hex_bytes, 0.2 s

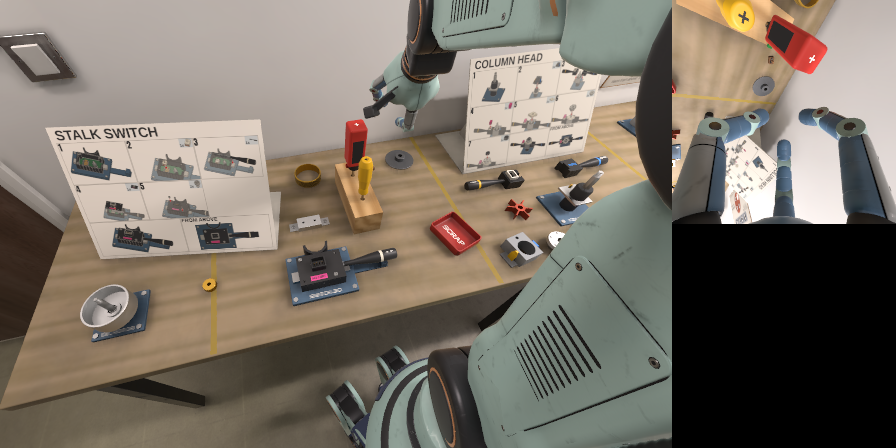R 125 334 536, -1 81 58, -16 -58 80, 40, tips 0 -28 147, 24 14 146, -24 14 146. Base. Head -33 54. Camera 1466, 0 81 59, 100 0 0

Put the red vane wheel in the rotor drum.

59A7228E6982755830B66800800800800800800800800800800800800800800
